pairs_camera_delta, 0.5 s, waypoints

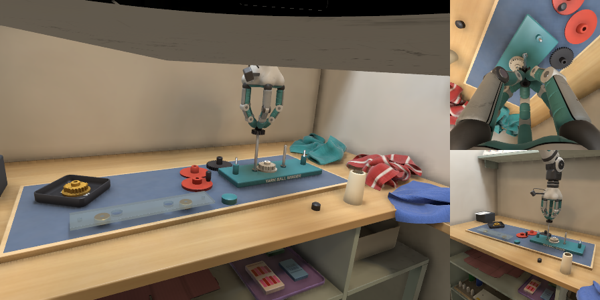R 87 -72 730, -5 96 27, -17 -28 95, 12, tips 0 -13 146, 14 -4 146, 9 11 146, -9 12 146, -13 -4 146. Camera 289, 5 -96 -27

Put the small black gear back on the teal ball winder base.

position x=-5 y=+84 z=+24 grip=-12 thumb thumb_x=+0 thumb_y=+10 thumb_z=-6 index index_x=-14 index_y=+6 index_z=-9 middle middle_x=-9 middle_y=-12 middle_z=-9 ring ring_x=+11 ring_y=-10 ring_z=-8 little little_x=+15 little_y=+2 little_z=-8
